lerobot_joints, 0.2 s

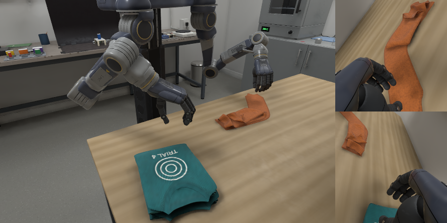R joints 95 51 -66 112 87 -91 -38, 372 -318 939, 6 7 -100, 69 72 10, 40, tips 15 19 125, 21 74 125, 4 74 125, -12 74 122, -28 77 109. L joints 81 23 -57 113 56 -102 -48, 381 270 855, 0 -1 -100, -67 75 -1, 30, tips 15 -24 124, 21 -69 126, 4 -69 125, -12 -70 121, -28 -72 109. Torso joints 539. Base. Camera 719 -700 1255, -61 62 -49, 72 70 -2
{"right_j1.pos": 94.8, "right_j2.pos": 51.2, "right_j3.pos": -65.5, "right_j4.pos": 112.2, "right_j5.pos": 87.2, "right_j6.pos": -90.6, "right_j7.pos": -38.5, "right_grip.pos": 42, "right_thumb_x.pos": 14.7, "right_thumb_y.pos": 19.0, "right_thumb_z.pos": 124.5, "right_index_x.pos": 21.0, "right_index_y.pos": 74.4, "right_index_z.pos": 125.2, "right_middle_x.pos": 3.9, "right_middle_y.pos": 74.1, "right_middle_z.pos": 125.2, "right_ring_x.pos": -12.5, "right_ring_y.pos": 74.5, "right_ring_z.pos": 121.8, "right_little_x.pos": -27.8, "right_little_y.pos": 77.0, "right_little_z.pos": 108.8, "left_j1.pos": 81.0, "left_j2.pos": 23.2, "left_j3.pos": -56.7, "left_j4.pos": 112.9, "left_j5.pos": 56.4, "left_j6.pos": -101.6, "left_j7.pos": -48.0, "left_grip.pos": 32, "left_thumb_x.pos": 15.0, "left_thumb_y.pos": -24.1, "left_thumb_z.pos": 123.9, "left_index_x.pos": 21.2, "left_index_y.pos": -69.5, "left_index_z.pos": 125.5, "left_middle_x.pos": 4.1, "left_middle_y.pos": -69.4, "left_middle_z.pos": 125.2, "left_ring_x.pos": -12.1, "left_ring_y.pos": -69.7, "left_ring_z.pos": 121.5, "left_little_x.pos": -27.5, "left_little_y.pos": -72.4, "left_little_z.pos": 109.0, "t1.pos": 539.0, "forward.pos": 0.0, "left.pos": 0.0, "turn_left.pos": 0.0}

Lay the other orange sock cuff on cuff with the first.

{"right_j1.pos": 94.8, "right_j2.pos": 51.2, "right_j3.pos": -65.5, "right_j4.pos": 112.2, "right_j5.pos": 87.2, "right_j6.pos": -90.6, "right_j7.pos": -38.5, "right_grip.pos": 42, "right_thumb_x.pos": 14.8, "right_thumb_y.pos": 18.9, "right_thumb_z.pos": 124.5, "right_index_x.pos": 20.8, "right_index_y.pos": 74.3, "right_index_z.pos": 125.6, "right_middle_x.pos": 3.9, "right_middle_y.pos": 74.1, "right_middle_z.pos": 125.1, "right_ring_x.pos": -12.4, "right_ring_y.pos": 74.3, "right_ring_z.pos": 121.8, "right_little_x.pos": -27.8, "right_little_y.pos": 77.1, "right_little_z.pos": 108.8, "left_j1.pos": 81.3, "left_j2.pos": 22.5, "left_j3.pos": -57.0, "left_j4.pos": 112.5, "left_j5.pos": 55.7, "left_j6.pos": -101.2, "left_j7.pos": -48.8, "left_grip.pos": 32, "left_thumb_x.pos": 15.0, "left_thumb_y.pos": -24.2, "left_thumb_z.pos": 123.9, "left_index_x.pos": 21.3, "left_index_y.pos": -70.3, "left_index_z.pos": 125.4, "left_middle_x.pos": 4.1, "left_middle_y.pos": -69.3, "left_middle_z.pos": 125.1, "left_ring_x.pos": -12.0, "left_ring_y.pos": -69.8, "left_ring_z.pos": 121.4, "left_little_x.pos": -27.5, "left_little_y.pos": -72.4, "left_little_z.pos": 109.0, "t1.pos": 538.9, "forward.pos": 0.1, "left.pos": 0.0, "turn_left.pos": 0.0}
